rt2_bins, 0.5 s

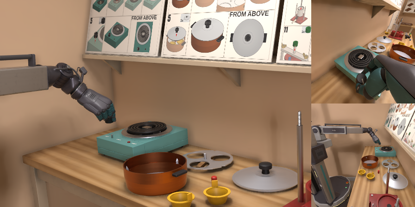R 467 -673 119, 39 -36 -85, -79 -60 -10, 7, tips 15 27 122, 16 67 123, 7 32 70, -8 28 64, -17 31 56. Base. Camera -1129 -259 520, 91 -34 -22, -36 -93 -8

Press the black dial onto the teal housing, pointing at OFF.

0 103 134 130 139 133 58 255 130 128 128 128 128 128 128 128 128 128 129 127 128 128 128 128 128 128
